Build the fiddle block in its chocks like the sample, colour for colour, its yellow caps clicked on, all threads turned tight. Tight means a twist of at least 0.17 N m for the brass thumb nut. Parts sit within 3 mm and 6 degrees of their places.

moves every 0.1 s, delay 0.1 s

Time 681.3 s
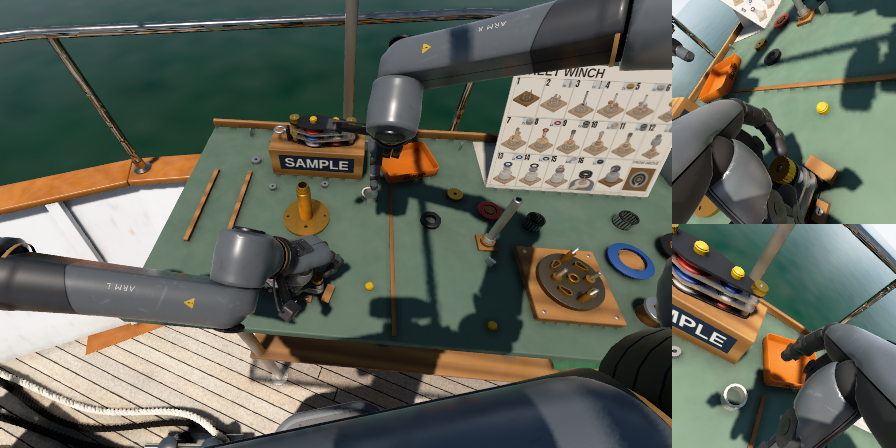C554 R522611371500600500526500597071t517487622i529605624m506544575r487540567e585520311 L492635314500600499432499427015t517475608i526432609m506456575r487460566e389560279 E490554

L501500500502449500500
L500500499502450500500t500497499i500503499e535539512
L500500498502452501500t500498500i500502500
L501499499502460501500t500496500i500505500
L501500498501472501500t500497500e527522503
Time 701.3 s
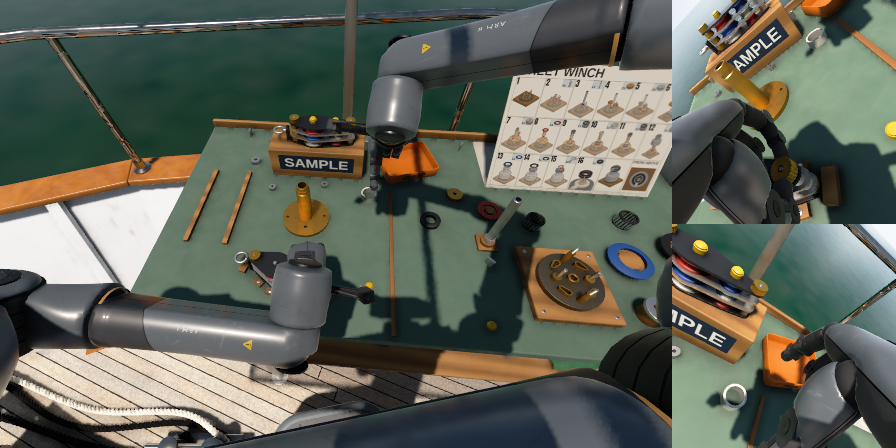C554 R522611371500600500526500597071t517487622i529605624m506544575r487540567e585520310 L491635315500600500499500400007t516469607i526435608m506456571r487460563e400582279 E490554

L502500498498551500500i499518491m500500497r500500497
L502500498498551500500e484454502
L502500497498551499500t505484492i499517491m500500497r500499498
L502498497499550499500t504488495i499513494m500500498e509440522
L502497498499541499500t501496498i499505498m500500501r500500501
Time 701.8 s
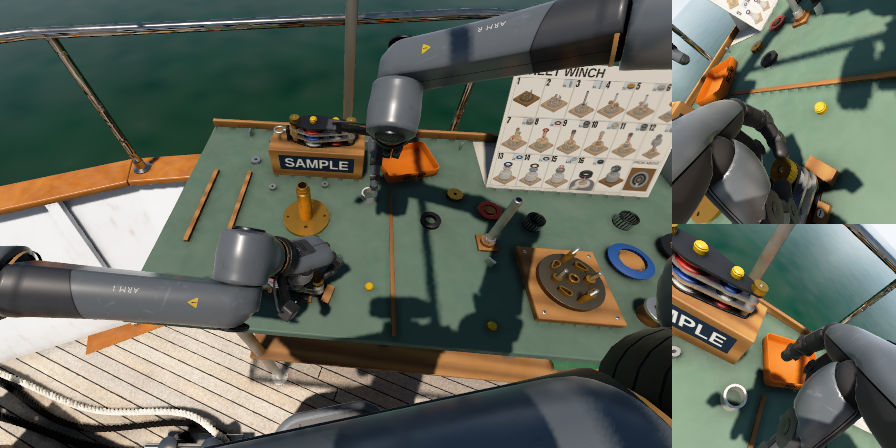C554 R522611371500600500526500597071t517487622i529605624m506544575r487540567e585520310 L492636314499600500418500443007t515469607i526436608m506456566r487460559e389558278 E490554

L502496500500530500500t500501500i500499500
L502496500500517500500t500501500
Lt500501500i500497500
L500499500t500501500
Lt500501499i500499500
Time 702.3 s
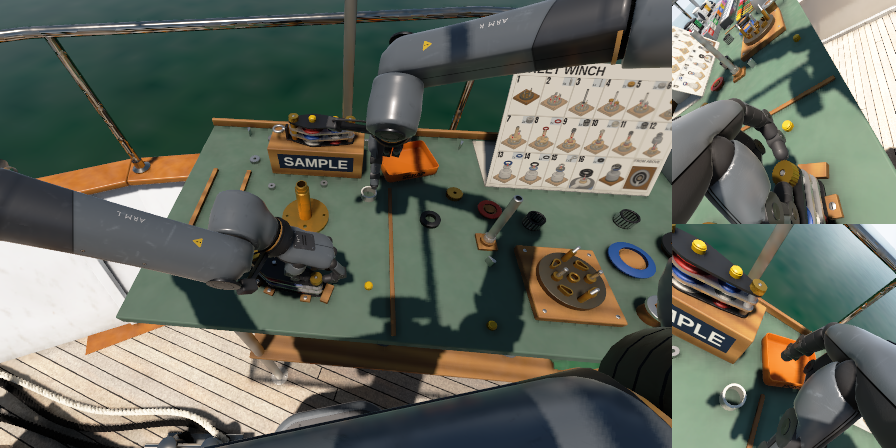C554 R522610371500600500526500597071t517487622i529605624m506544575r487540567e584519310 L492635313500600500401500487010t515472608i526434608m506456567r487460559e397535288 E490554

hold
L500500500500501500500t501502500m500500502r500500502
L500500499500500500500i500499500m500500505r500500504
L499501498500490501500t502502501m500500506r500500505
L498503498500478501500i500499501m500500505r500500504
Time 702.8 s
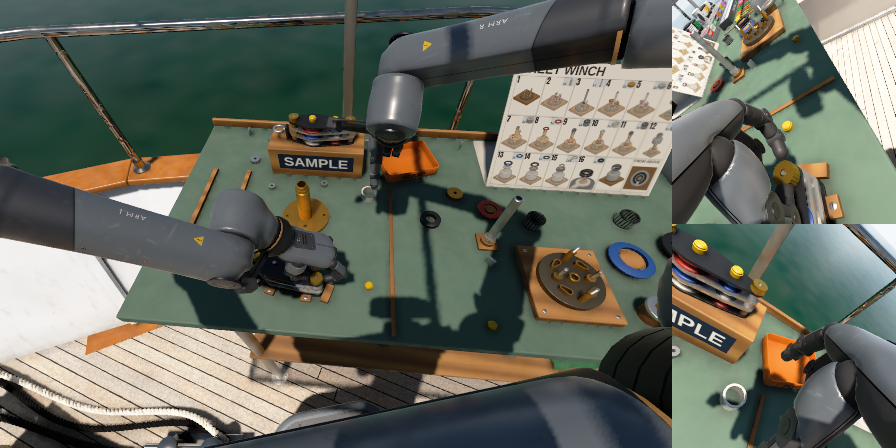C554 R522610371500600500526500597071t517487622i529605624m506544575r487540567e585519310 L492635313500600500401500487013t516474607i526433608m506457569r487460561e398534288 E490554

L497503498500464500500t501501500r500500503
L498502499501455500500
L499502500502450500500
L501501501502450500500m500500501r500500501e510548492
L501500501502450500500
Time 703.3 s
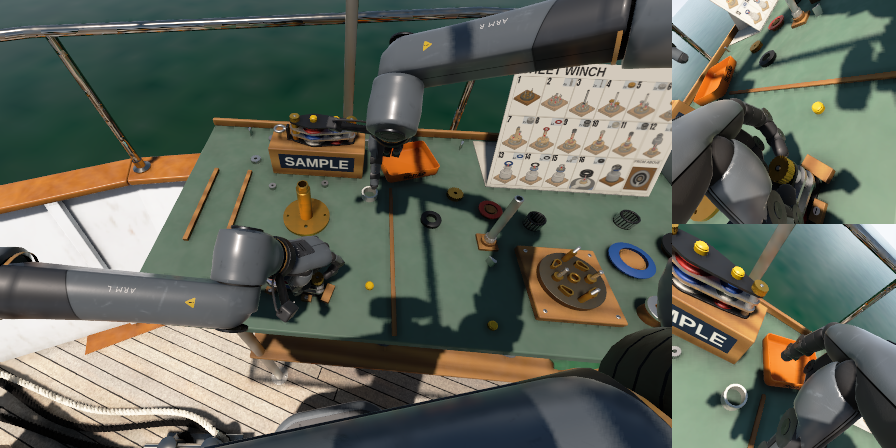C554 R522610371500600500526500597071t517487622i529605624m506544575r487540567e585519310 L492635314500600499431499428015t517475607i526432609m506457574r487460566e388564276 E490554

L501500500502450501500e529541508
L500501499502450501500t501498500i500503499m500500499r500500499
L500500499502452501500t500498500m500499500r500501500e541539509
L501500498501459501500t500496500i500505500r500500501
L501499498501471501500t500496500i500504500r500500501
